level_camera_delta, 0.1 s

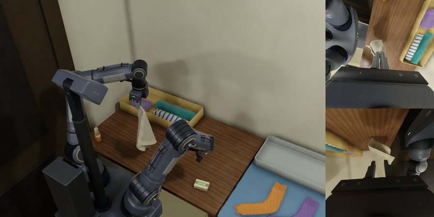R -19 1186 1197, -72 47 51, -57 0 -82, 24. L -172 1014 1294, -13 99 9, 39 -3 92, 3. Base. Camera 1376, -3 63 78, 100 5 0

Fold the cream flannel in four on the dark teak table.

R500500500 L500498500500485497497 B500500500
